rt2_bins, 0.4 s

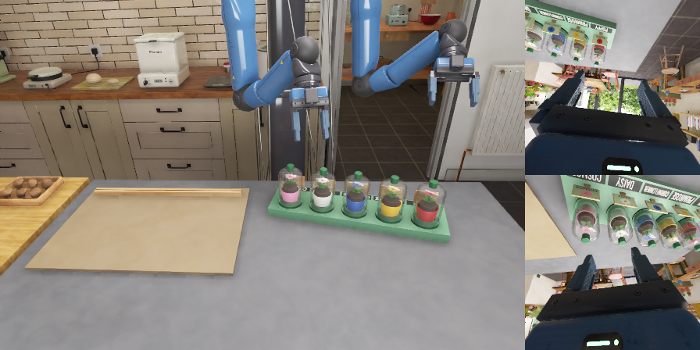R 437 -124 1109, 49 -9 -87, 20 98 0, 64. L 462 283 1161, 64 -37 -67, 50 87 0, 94. Base. Camera 1232 -470 1487, -84 22 -50, 27 96 -4

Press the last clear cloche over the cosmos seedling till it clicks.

0 120 181 126 126 119 104 0 128 128 128 128 128 128 0 128 128 128
